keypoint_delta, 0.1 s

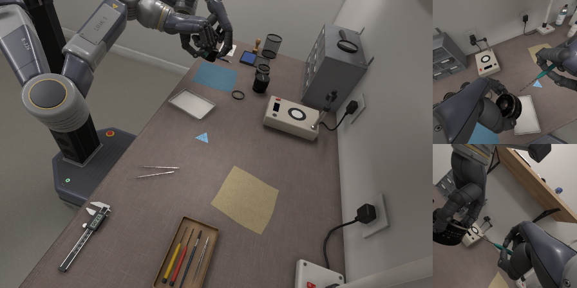R 32 335 617, 57 81 -15, 82 -57 9, 0, tips 18 35 107, 19 54 109, 7 45 64, -10 43 57, -22 42 52. L 38 376 735, -33 91 -27, -92 -25 30, 56, tips 16 -13 125, 24 -83 126, 6 -84 125, -10 -43 55, -22 -42 51. Camera 596, 12 75 65, 99 -16 0

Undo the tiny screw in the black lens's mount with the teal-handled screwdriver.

R520495497464517500468523498t500505498i500496498m500500500l500500500 L500500501514503494486495503t501478496i499510499m500512497r500500500l500500500
